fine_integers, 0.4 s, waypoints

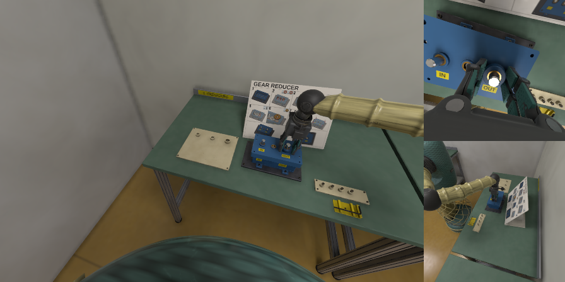R 705 -186 103, 0 3 -100, -9 -100 -3, 42. Base. Camera 129 18 666, 68 16 -72, 24 -97 0
70483,-18635,10325,-31090,1331,37,4157,0,0,0

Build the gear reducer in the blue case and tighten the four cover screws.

70483,-18635,10325,-31133,1247,55,5376,28,2,0
